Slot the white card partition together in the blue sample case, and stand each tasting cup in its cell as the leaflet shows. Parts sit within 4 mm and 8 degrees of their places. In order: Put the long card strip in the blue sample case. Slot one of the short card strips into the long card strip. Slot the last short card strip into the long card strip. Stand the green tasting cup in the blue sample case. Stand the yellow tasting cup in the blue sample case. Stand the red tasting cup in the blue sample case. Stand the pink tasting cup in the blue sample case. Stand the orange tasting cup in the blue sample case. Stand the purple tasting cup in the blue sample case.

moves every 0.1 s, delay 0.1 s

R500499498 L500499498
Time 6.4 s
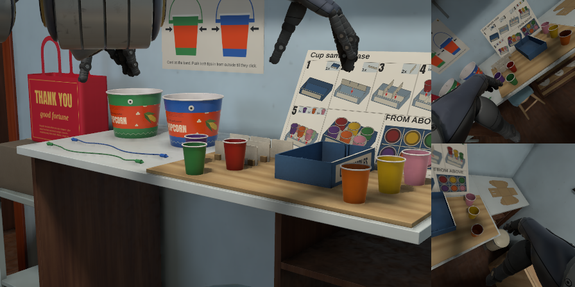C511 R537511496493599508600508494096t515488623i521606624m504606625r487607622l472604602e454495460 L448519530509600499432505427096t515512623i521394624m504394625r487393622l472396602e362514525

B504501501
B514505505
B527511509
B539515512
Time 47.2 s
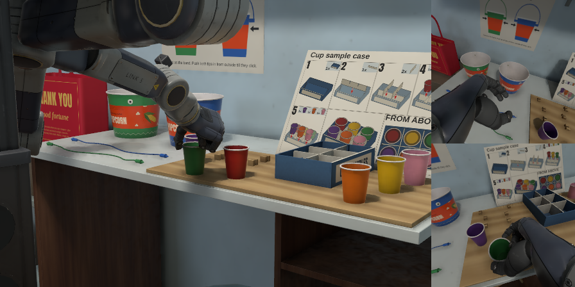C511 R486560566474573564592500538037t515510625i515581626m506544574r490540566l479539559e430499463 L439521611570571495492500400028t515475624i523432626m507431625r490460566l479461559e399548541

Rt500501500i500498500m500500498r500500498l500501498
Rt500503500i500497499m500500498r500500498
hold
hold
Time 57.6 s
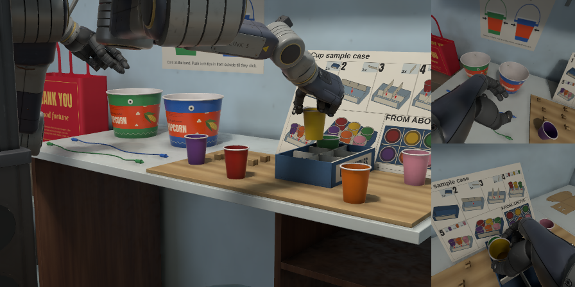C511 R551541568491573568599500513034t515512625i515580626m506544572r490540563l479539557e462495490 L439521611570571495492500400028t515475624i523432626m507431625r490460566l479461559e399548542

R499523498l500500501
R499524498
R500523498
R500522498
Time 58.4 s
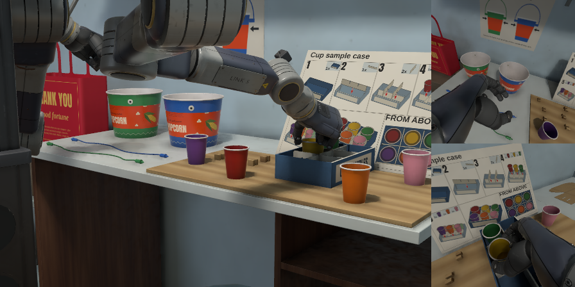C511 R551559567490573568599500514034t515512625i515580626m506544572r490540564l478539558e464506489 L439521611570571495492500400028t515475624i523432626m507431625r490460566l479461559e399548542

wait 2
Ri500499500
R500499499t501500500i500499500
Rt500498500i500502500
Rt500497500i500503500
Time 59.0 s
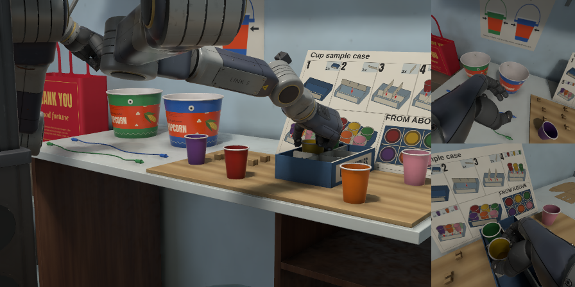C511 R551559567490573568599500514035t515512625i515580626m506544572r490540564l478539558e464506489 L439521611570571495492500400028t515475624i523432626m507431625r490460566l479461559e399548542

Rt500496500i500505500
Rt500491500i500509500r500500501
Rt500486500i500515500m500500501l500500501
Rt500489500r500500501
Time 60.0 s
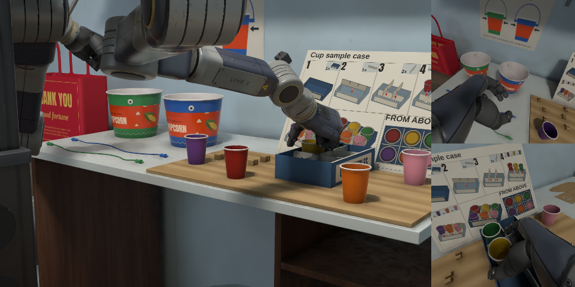C511 R551559567490573568599500514059t515496625i515598626m506544574r490540566l478539559e464506489 L439521611570571495492500400028t515475624i523432626m507431625r490460566l479461559e399548542

R491477496500498500500
R477478492500494500500
R465481490500491500500
R459484488500490500500e473497485
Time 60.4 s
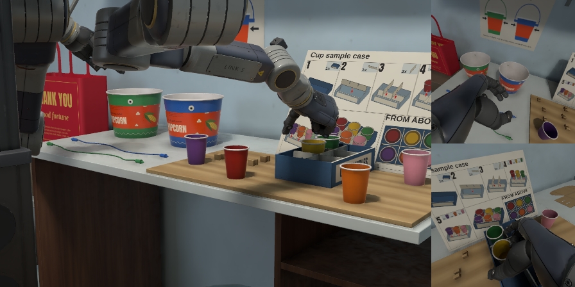C511 R544550566486573567598500520059t515496625i515598626m506544574r490540566l478539559e456503486 L439521611570571495492500400028t515475624i523432626m507431625r490460566l479461559e399548542

R457491487500490500500e472500482
R456498487500489500500e473504480
R457504487500489500500
R458508488500489501500
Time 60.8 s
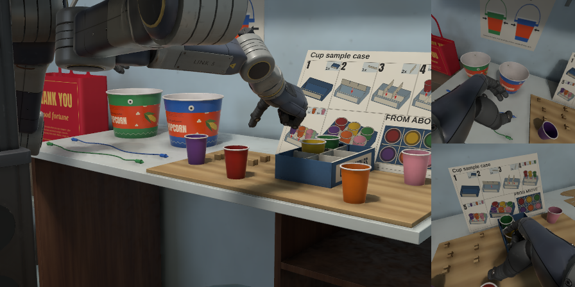C511 R524547561476573564594500535059t515496625i515598626m506544574r490540566l478539559e444504477 L439521611570571495492500400028t515475624i523432626m507431625r490460566l479461559e399548542

R464509489500491501500
R473506492500493500500
R483503495500495500500
R493501497
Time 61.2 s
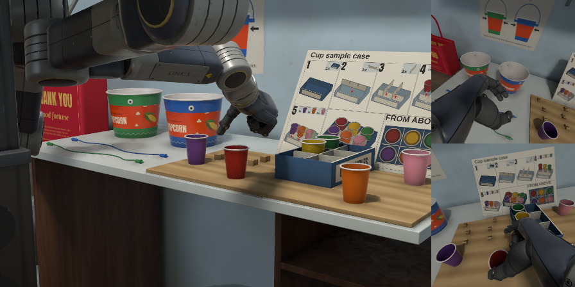C511 R510550557469573560589500546059t515496625i515598626m506544574r490540566l478539559e438508470 L439521611570571495492500400028t515475624i523432626m507431625r490460566l479461559e399548542

hold
hold
hold
R501505499t500508500i500493500
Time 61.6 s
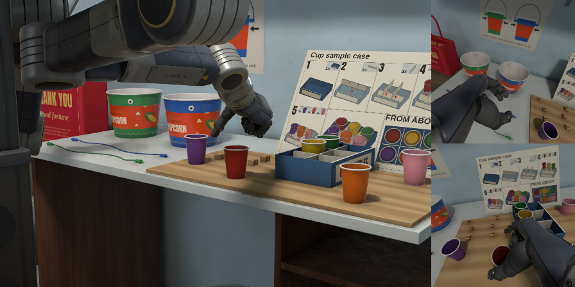C511 R509551557468573560588500547059t515496625i515598626m506544574r490540566l478539559e438509470 L439521611570571495492500400028t515475624i523432626m507431625r490460566l479461559e399548542

R501510499t500511500i500489500
R500515498t500511500i500490500
R500517499t500510500i500490500e501508498
R500514499t500501500i500499500
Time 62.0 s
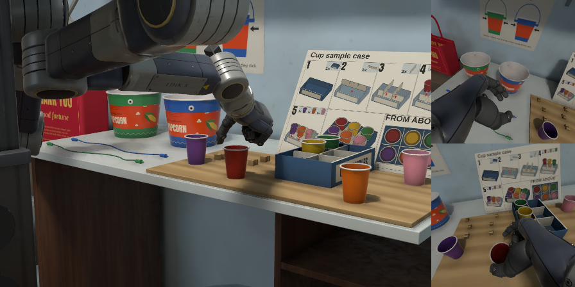C511 R509557557468573560588500547040t515509625i515585626m506544574r490540566l478539559e439512469 L439521611570571495492500400028t515475624i523432626m507431625r490460566l479461559e399548542

R500509498t500500499i500500499m500500499r500500499l501500499
R500505498t500502500i500497500m500500501r500500501l501500500
hold
Rt500502500i500498500m500500501r499500500
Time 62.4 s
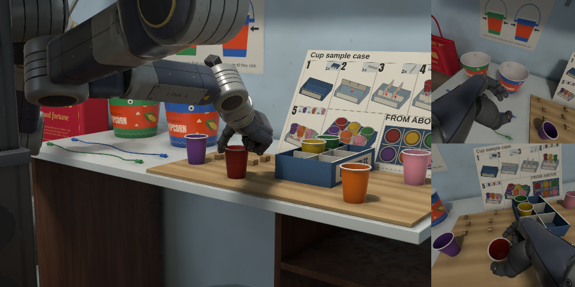C511 R509560557468573560588500547037t515511625i515582626m506544575r490540566l479539559e439514469 L439521611570571495492500400028t515475624i523432626m507431625r490460566l479461559e399548541

Rt500502500i500499500m500500498r500500498l500500499
hold
Ri500498500m500500497
R500497499500501500500l500500499
R503487498500502500500r500501499
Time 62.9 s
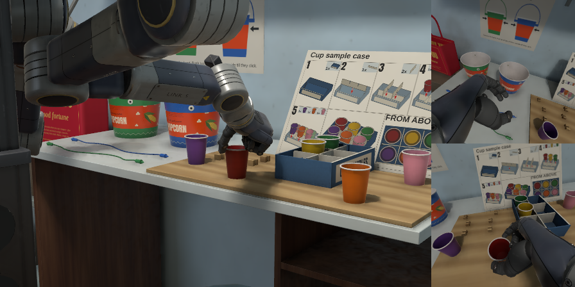C511 R509560557468573560588500547036t515511625i515582626m506544572r490540564l479539558e439514469 L439521611570571495492500400028t515475624i523432626m507431625r490460566l479461559e399548541

R509476498500504500500t500502500
R520467497500509500500
R529463497500513500500i500498500
R535466496500515500500
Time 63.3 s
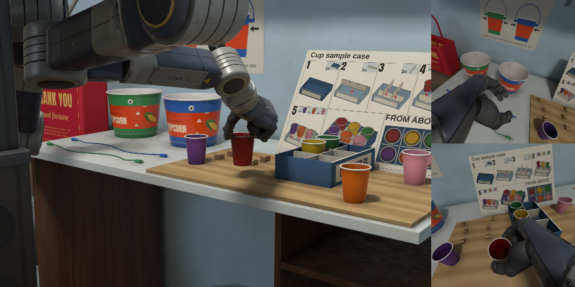C511 R514550556472573562592500540036t515512625i515582626m506544571r490541564l479539557e439506472 L439521611570571495492500400028t515475624i523432626m507431625r490460566l479461559e399548541

R537473496500515500500
R538487496500513500500e515479516
R536499497500511500500 Le497500499
R531503497500510500500
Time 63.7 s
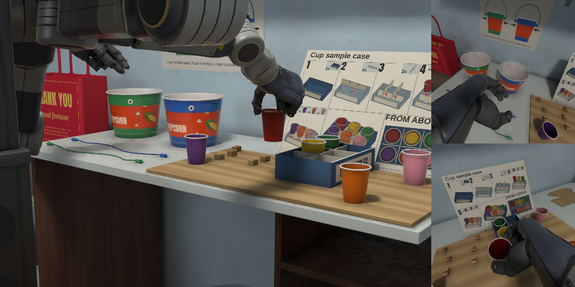C511 R532540555487573567598501518036t515512625i515581626m506544571r490541564l479539557e446493480 L439521611570571495492500400028t515475624i523432626m507431625r490460566l479461559e398549542

R524502497500508499500
R514501497
R504500498
R500500498501501500500t500502500
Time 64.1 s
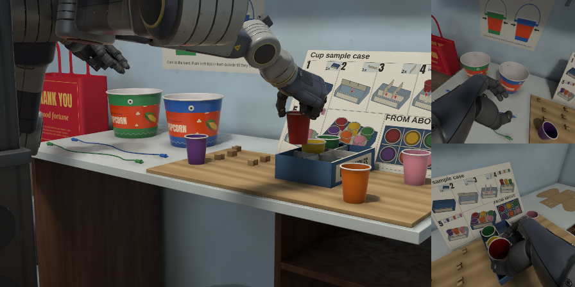C511 R541541555494574567600500509036t515512625i515581626m506544571r490541564l479539557e449493483 L439521611570571495492500400028t515475624i523432626m507431625r490460566l479461559e398548541

hold
hold
R499509498i500498500
R498519498499499500500
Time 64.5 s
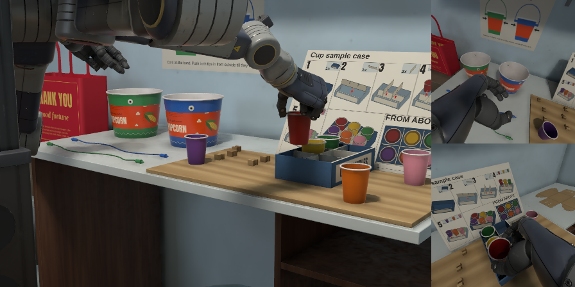C511 R541541555494573568600500508035t515512625i515581626m506544571r490541564l479539557e449493483 L439521611570571495492500400028t515475624i523432626m507431625r490460566l479461559e398548541

R499524498
R500524498
R500524499
R500521499
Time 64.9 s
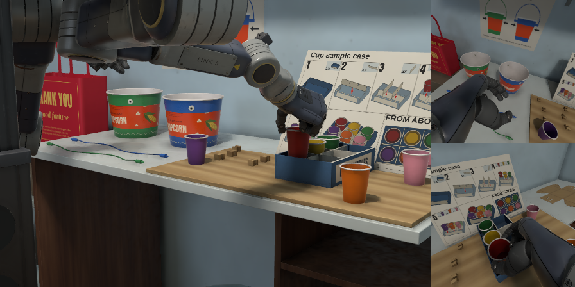C511 R541551555494574567600500509035t515512625i515581626m506544571r490541564l479539557e449500482 L439521611570571495492500400028t515475624i523432626m507431625r490460566l479461559e398548541

R500516498
R499511498
R499505498
hold
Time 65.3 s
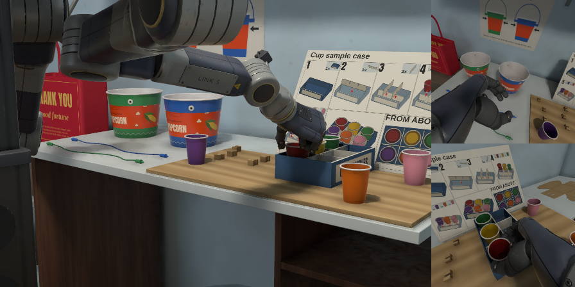C511 R541558555494574567600500509035t515512625i515581626m506544571r490541564l479539557e450506481 L439521611570571495492500400028t515475624i523432626m507431625r490460566l479461559e398548541

hold
Rt500501500i500499500
Rt500499500i500499500
R500499499t500498500i500502500
Rt500497500i500503500
Rt500496500i500505500
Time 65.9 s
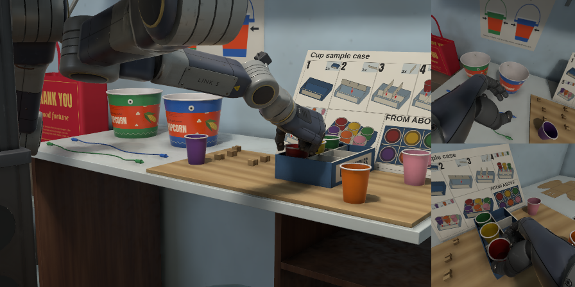C511 R540559555494574567600500509037t515511625i515582626m506544571r490541564l479539557e450507481 L439521611570571495492500400028t515475624i523432626m507431625r490460566l479461559e398548541

Rt500491500i500509500m500500501r500500501l500500501
Rt500487500i500513500m500500502
Rr500500502l500500502
Rm500500502
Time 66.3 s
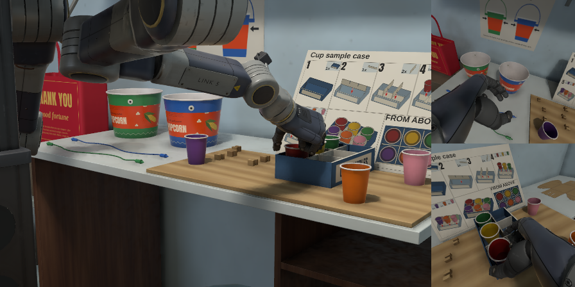C511 R540559555494574567600500509057t515498625i515596626m506544573r490541565l478539559e450507481 L439521611570571495492500400028t515475624i523432626m507431625r490460566l479461559e398548541

Rr500499501
Ri500501500
hold
R501493498
R502482498
R511476496501501500500e504481507
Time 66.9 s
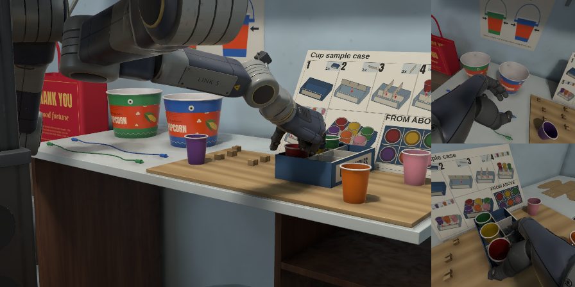C511 R541558555494574567600500509059t515496625i515598626m506544574r490540566l478539560e450506481 L439521611570571495492500400028t515475624i523432626m507431625r490460566l479461559e398548541

R527477493501503500500e514487512
R541482490501504500500e524494516
R547488489501505500500
R549491489501505500500
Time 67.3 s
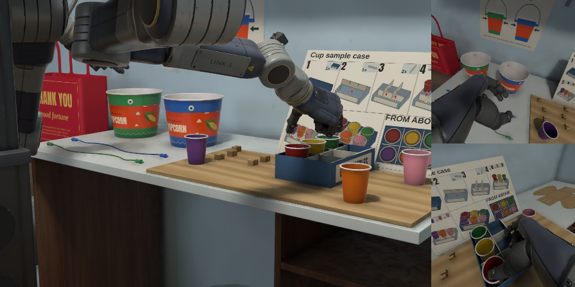C511 R554548552497573568600500504059t515496625i515598626m506544574r490540566l478539560e459501488 L439521611570571495492500400028t515475624i523432626m507431625r490460566l479461559e398548541

R549494488501505500500
R550498487501505500500
R550502488502505500500
R549505488502505500500e540505508
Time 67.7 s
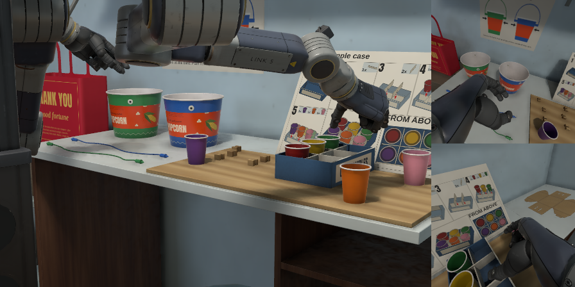C511 R573546548501572569600500498059t515496625i515598626m506544574r490540566l478539560e471502493 L439521611570571495492500400028t515475624i523432626m507431625r490460566l479461559e398548541

R548508488501505500500e541503506
R541508489501504499500
R530506491501503499500
R518503494
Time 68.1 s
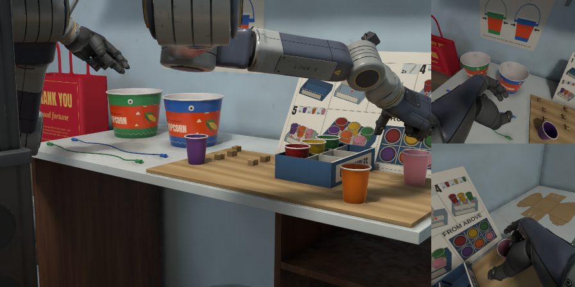C511 R594549543506571570600500491059t515496625i515598626m506544574r490540566l478539560e489505495 L439521611570571495492500400028t515475624i523432626m507431625r490460566l479461559e398548541

R507501497500502500500
hold
hold
hold
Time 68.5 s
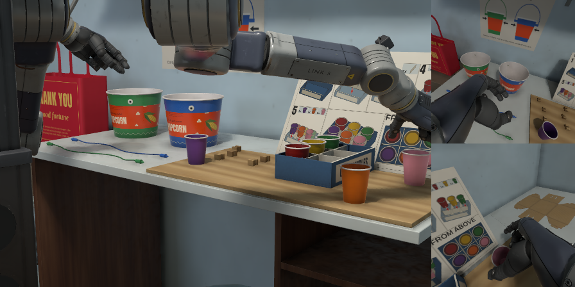C511 R599550542508571570599500489059t515496625i515598626m506544574r490540566l478539560e492505495 L439521611570571495492500400028t515475624i523432626m507431625r490460566l479461559e398548541

R501505498501500500500t500507500i500493500
R500510498t500511500i500489500
R500515498t500510500i500490500
R499517499t500510500i500490500
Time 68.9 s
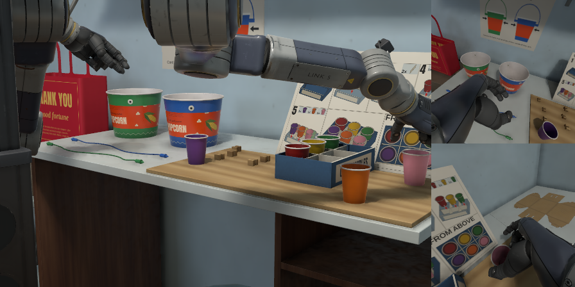C511 R599553542508571570599500489050t515502625i515591626m506544574r490540566l478539560e493507495 L439521611570571495492500400028t515475624i523432626m507431625r490460566l479461559e398548541

R500515499t500501500i500499500
R500510498t500501500i500500499m500500499r500500499l501500499
R500504498t500502500i500497500m500500501r499500500l501500500
Ri500496500m500500501
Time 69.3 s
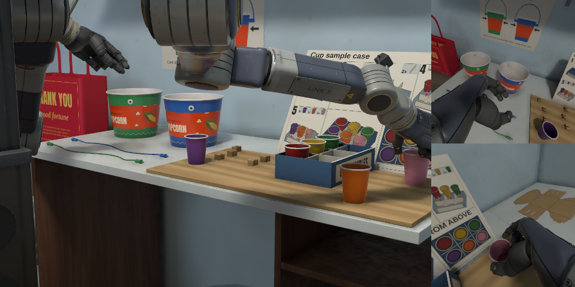C511 R599559542508571570599500489041t515509625i515585626m506544574r490540566l479539559e493511493 L439521611570571495492500400028t515475624i523432626m507431625r490460566l479461559e398548541

Ri500496500m500500501r500500501
Rt500499500i500500499
Rt500501500i500499500m500500498r500500499l500500499
R500500499i500498500
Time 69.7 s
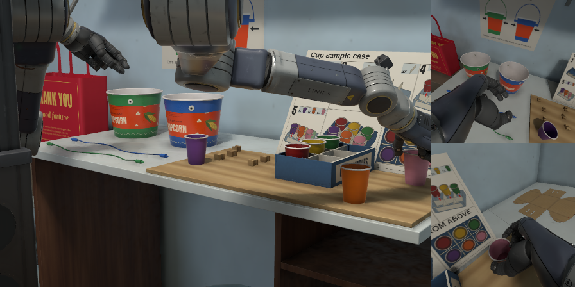C511 R599559542508571570599500489037t515510625i515582625m506543575r490540566l479539559e493512493 L439521611570571495492500400028t515475624i523432626m507431625r490460566l479461559e398548541

R499498499m500500497r500501498l500500498
R496487502500499500500
R492475507500497500500e496481505
R485467516500495500500t500502500r500500499
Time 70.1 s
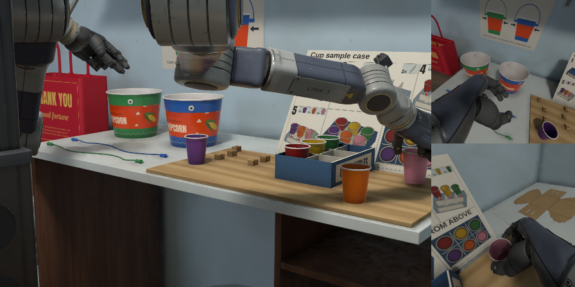C511 R598557543508571570599500489037t515510625i515581625m506544572r490541564l479539558e493510494 L439521611570571495492500400028t515475624i523432626m507431625r490460566l479461559e398548541

R478463524500493500500
R472466530500492500500
R470473532501492500500
R470486533501492500500e489490500
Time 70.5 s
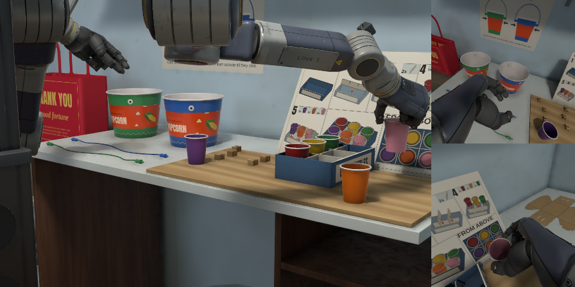C511 R589543553501571571600500499037t515510625i515581625m506544572r490540563l479539557e488500496 L439521611570571495492500400028t515475624i523432626m507431625r490460566l479461559e398548541

R471497531500493500500i500498500e492493500
R476503526500495500500
R482504519500496500500
R490502509
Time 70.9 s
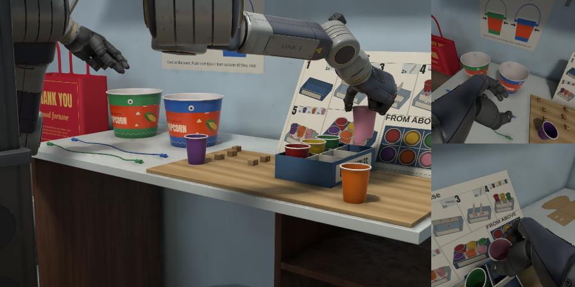C511 R576540568493571570600500510037t515510625i515581625m506544572r490540563l479539557e483498495 L439521611570571495492500400028t515475624i523432626m507431625r490460566l479461559e398548541

Rt500502500
hold
hold
R500509498501500500500i500498500
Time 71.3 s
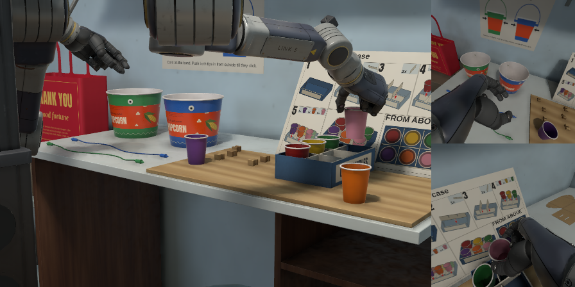C511 R574541570493571570599500511036t515511625i515581625m506544572r490540563l479539557e482498495 L439521611570571495492500400028t515475624i523432626m507431625r490460566l479461559e398548541

R499520499
R499524499
R499524498
R500524497
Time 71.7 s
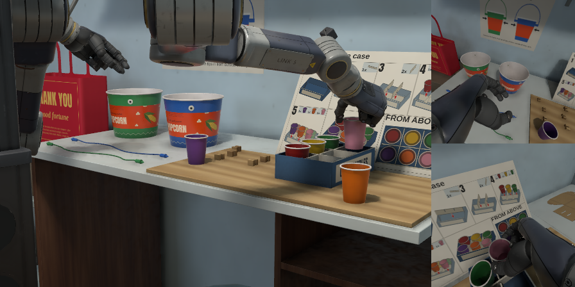C511 R574549570492570571599500511036t515511625i515580625m506544572r490540563l479539557e483504494 L439521611570571495492500400028t515475624i523432626m507431625r490460566l479461559e398548541

R500522498e504511498
R500516498e504507499
R500510498e503505499
R500504498
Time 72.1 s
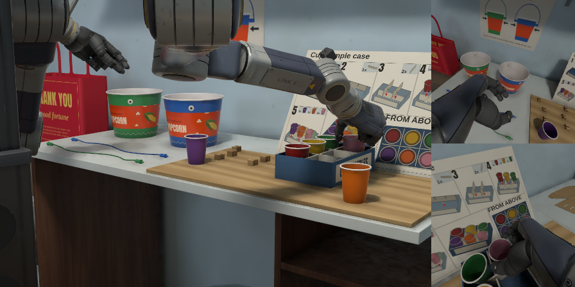C511 R574558570492570571599500511036t515511625i515580625m506544572r490540563l479539557e484508494 L439521611570571495492500400028t515475624i523432626m507431625r490460566l479461559e398548541

hold
Rt500502500
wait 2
R500499499t500501500i500499500
Rt500499500i500501500
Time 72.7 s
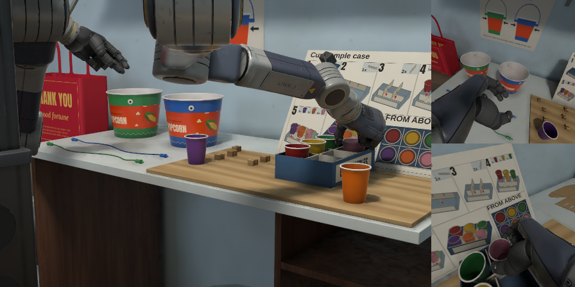C511 R574559570493570571599500511036t515511625i515580625m506544572r490540563l479539557e484509494 L439521611570571495492500400028t515475624i523432626m507431625r490460566l479461559e398548541

Rt500497500i500502500
Rt500496500i500504500
Rt500495500i500505500
Rt500488500i500513500m500500501r500500501l500500501
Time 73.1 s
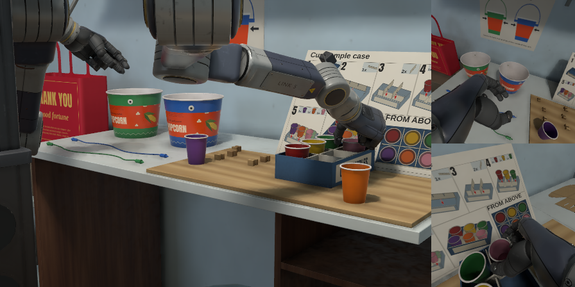C511 R574558570493570571599500511042t515507625i515584625m506544572r490540563l479539557e484509494 L439521611570571495492500400028t515475624i523432626m507431625r490460566l479461559e398548541

Ri500513500m500500502r500500502l500500502
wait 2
Rm500500501r500500501
hold
R500497498
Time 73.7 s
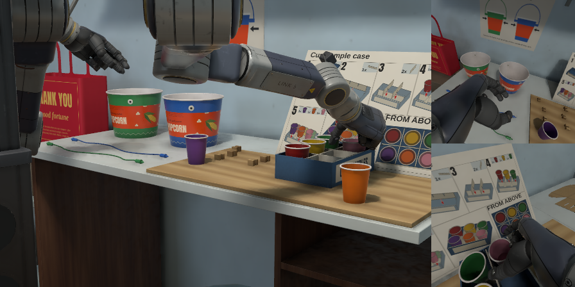C511 R574558570493570571599500511059t515496625i515597625m506543574r490540566l478539559e484509494 L439521611570571495492500400028t515475624i523432626m507431625r490460566l479461559e398548541

R500487497
R499477494
R495476479499501500500
R492481463498503500500
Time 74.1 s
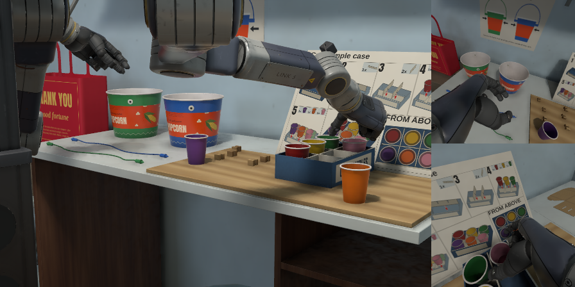C511 R574552568493570571599500510059t515496625i515597625m506543574r490540566l478539559e483506494 L439521611570571495492500400028t515475624i523432626m507431625r490460566l479461559e398548541

R490485453499504500500e473496495
R490489450499503500500e472498493
R490493448498503500500e475502492
R490497448498504500500e478505491
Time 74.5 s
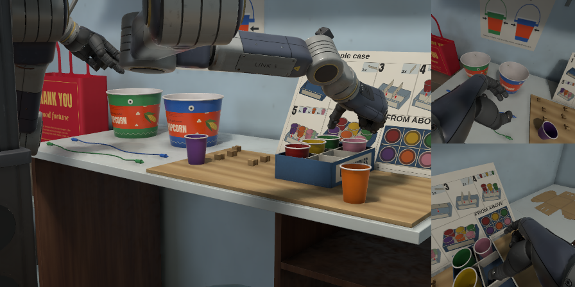C511 R569546548497572569600500505059t515496625i515597625m506543574r490540566l478539559e471504492 L439521611570571495492500400028t515475624i523432626m507431625r490460566l479461559e398548541

R490501448498504500500e480509490
R489504448498503500500e483510490
R490508448498503500500
R491509451498503501500
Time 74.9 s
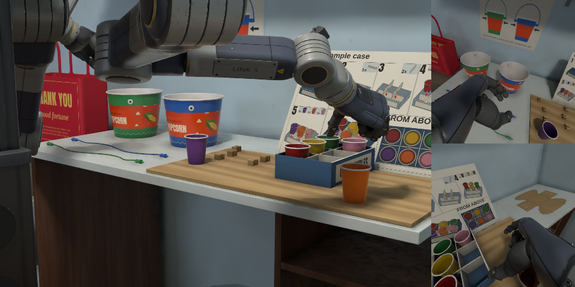C511 R564548523502574567600499498059t515496625i515597625m506543574r490540566l478539559e460510486 L439521611570571495492500400028t515475624i523432626m507431625r490460566l479461559e398548541

R492508461499503501500
R495506473499502500500
R498503485
R499501494
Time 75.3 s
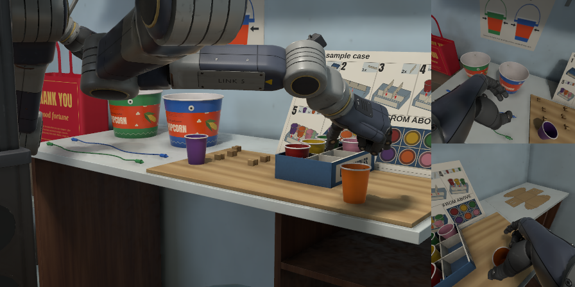C511 R562550511504575566600499495059t515496625i515597625m506543574r490540566l478539559e457514483 L439521611570571495492500400028t515475624i523432626m507431625r490460566l479461559e398548541

hold
hold
R500505499t500503500i500496500
R499511499t500510500i500488500
R499516499t500510500
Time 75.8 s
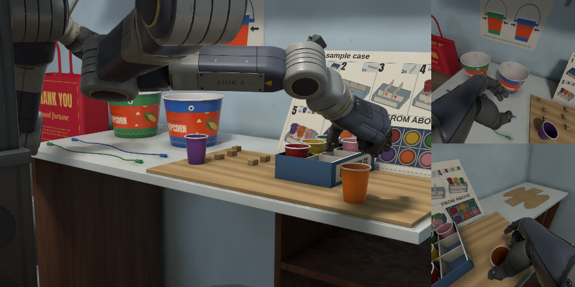C511 R562552511503575566600500495055t515498625i515594626m506543574r490540566l478539559e456516483 L439521611570571495492500400028t515475624i523432626m507431625r490460566l479461559e398548541

R500517499t500509500i500489500
R500514498t500509500i500496500
R500510498t500502500i500496500
R500505499t500502500
